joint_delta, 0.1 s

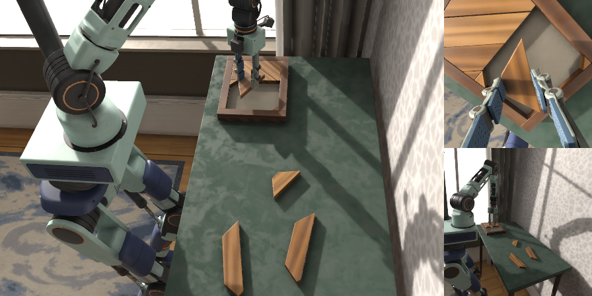R joints -35 46 19 103 -23 36 11, 350 376 86, -1 0 -100, 83 -55 0, 42. Torso joints 388. Base. Camera 476 -649 1000, -14 62 -77, 99 12 -8

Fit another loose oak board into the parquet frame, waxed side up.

R439503470510527476619490 B500500500
